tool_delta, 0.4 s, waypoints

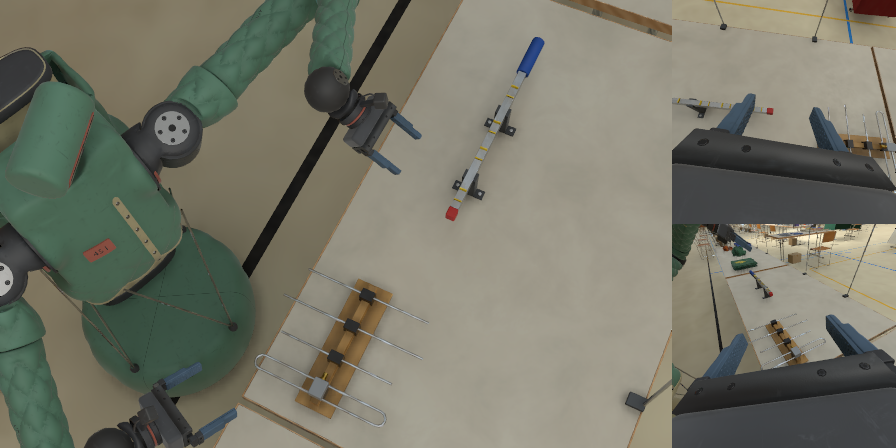R -344 1517 352, 77 28 57, 62 -17 -76, 110. L 22 1509 832, 70 62 -34, -51 10 -86, 76. Camera 1872, -7 91 41, 100 8 0

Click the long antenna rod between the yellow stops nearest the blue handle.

R500500500500500500500 L466614537499493495473
